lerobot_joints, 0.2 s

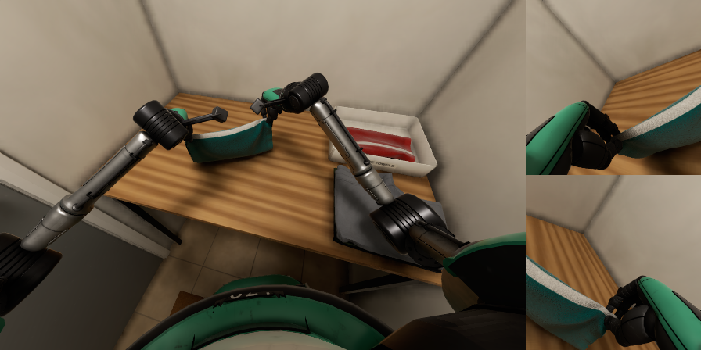R joints 39 21 -30 106 20 -74 20, 578 -104 183, 26 8 -96, 92 27 27, 0, tips 17 44 122, 22 60 125, 3 58 125, -12 53 121, -28 56 109. L joints 42 37 -44 122 6 -95 63, 512 138 186, 27 9 -96, -92 -26 -28, 0, tips 18 -45 122, 21 -60 127, 4 -56 125, -13 -50 121, -28 -52 109. Torso joints 281. Base. Head -7 49. Camera 101 -31 529, 59 -7 -80, -12 -99 -1
{"right_j1.pos": 38.6, "right_j2.pos": 21.2, "right_j3.pos": -29.5, "right_j4.pos": 105.7, "right_j5.pos": 19.7, "right_j6.pos": -73.6, "right_j7.pos": 20.1, "right_grip.pos": 0, "right_thumb_x.pos": 17.3, "right_thumb_y.pos": 44.0, "right_thumb_z.pos": 122.1, "right_index_x.pos": 22.4, "right_index_y.pos": 59.7, "right_index_z.pos": 125.1, "right_middle_x.pos": 2.9, "right_middle_y.pos": 58.3, "right_middle_z.pos": 124.9, "right_ring_x.pos": -12.3, "right_ring_y.pos": 53.1, "right_ring_z.pos": 121.3, "right_little_x.pos": -27.6, "right_little_y.pos": 55.7, "right_little_z.pos": 109.3, "left_j1.pos": 41.5, "left_j2.pos": 37.0, "left_j3.pos": -44.4, "left_j4.pos": 121.8, "left_j5.pos": 6.2, "left_j6.pos": -94.6, "left_j7.pos": 62.8, "left_grip.pos": 0, "left_thumb_x.pos": 17.6, "left_thumb_y.pos": -45.3, "left_thumb_z.pos": 122.3, "left_index_x.pos": 21.5, "left_index_y.pos": -60.0, "left_index_z.pos": 126.9, "left_middle_x.pos": 4.5, "left_middle_y.pos": -55.5, "left_middle_z.pos": 125.4, "left_ring_x.pos": -12.8, "left_ring_y.pos": -49.9, "left_ring_z.pos": 121.4, "left_little_x.pos": -28.0, "left_little_y.pos": -51.8, "left_little_z.pos": 109.4, "t1.pos": 281.1, "forward.pos": 0.0, "left.pos": 0.0, "turn_left.pos": 0.0, "pan.pos": -6.8, "tilt.pos": 48.8}

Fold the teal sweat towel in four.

{"right_j1.pos": 41.6, "right_j2.pos": 19.6, "right_j3.pos": -29.5, "right_j4.pos": 102.6, "right_j5.pos": 19.7, "right_j6.pos": -71.8, "right_j7.pos": 19.2, "right_grip.pos": 0, "right_thumb_x.pos": 20.8, "right_thumb_y.pos": 76.2, "right_thumb_z.pos": 102.3, "right_index_x.pos": 19.8, "right_index_y.pos": 38.1, "right_index_z.pos": 115.8, "right_middle_x.pos": 4.5, "right_middle_y.pos": 48.1, "right_middle_z.pos": 120.0, "right_ring_x.pos": -12.3, "right_ring_y.pos": 53.1, "right_ring_z.pos": 121.3, "right_little_x.pos": -27.5, "right_little_y.pos": 55.7, "right_little_z.pos": 109.3, "left_j1.pos": 43.9, "left_j2.pos": 36.5, "left_j3.pos": -43.5, "left_j4.pos": 119.9, "left_j5.pos": 6.1, "left_j6.pos": -93.5, "left_j7.pos": 61.2, "left_grip.pos": 0, "left_thumb_x.pos": 20.9, "left_thumb_y.pos": -78.2, "left_thumb_z.pos": 102.2, "left_index_x.pos": 19.5, "left_index_y.pos": -32.2, "left_index_z.pos": 114.2, "left_middle_x.pos": 4.9, "left_middle_y.pos": -44.8, "left_middle_z.pos": 119.7, "left_ring_x.pos": -12.8, "left_ring_y.pos": -49.4, "left_ring_z.pos": 121.4, "left_little_x.pos": -27.9, "left_little_y.pos": -51.8, "left_little_z.pos": 109.4, "t1.pos": 281.1, "forward.pos": 0.1, "left.pos": 0.0, "turn_left.pos": 0.0, "pan.pos": -6.8, "tilt.pos": 48.8}
